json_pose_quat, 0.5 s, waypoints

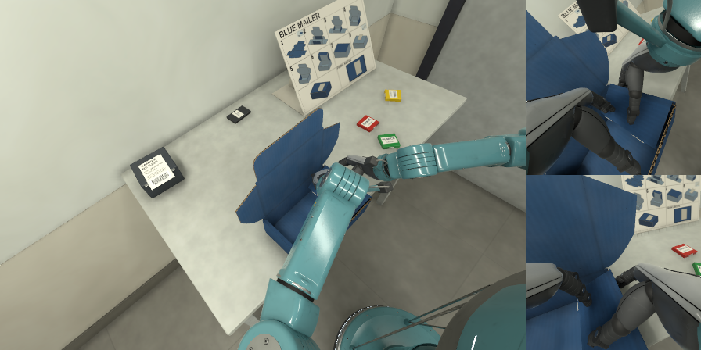R 510 -106 56, 22 63 -75, 76 -59 -27, 96, tips 16 -7 123, 21 104 125, 4 107 125. L 479 -43 83, -18 -5 -98, -89 42 14, 96, tips 15 12 123, 21 -96 127, 4 -107 125. Base. Camera 319 256 675, 48 -32 -82, -66 -75 -10
{"right": {"position": [0.510, -0.106, 0.056], "rotation": [0.262, -0.858, -0.370, -0.242], "gripper": 0.096, "thumb": [0.016, -0.007, 0.123], "index": [0.021, 0.104, 0.125], "middle": [0.004, 0.107, 0.125]}, "left": {"position": [0.479, -0.043, 0.083], "rotation": [0.090, 0.537, -0.839, -0.029], "gripper": 0.096, "thumb": [0.015, 0.012, 0.123], "index": [0.021, -0.096, 0.127], "middle": [0.004, -0.107, 0.125]}, "base": [0.000, 0.000, 0.000]}

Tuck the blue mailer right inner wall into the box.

{"right": {"position": [0.503, -0.122, 0.069], "rotation": [0.308, -0.820, -0.423, -0.233], "thumb": [0.014, -0.007, 0.123], "index": [0.021, 0.106, 0.124], "middle": [0.004, 0.107, 0.126]}, "left": {"rotation": [0.090, 0.537, -0.839, -0.030], "index": [0.021, -0.099, 0.125]}}
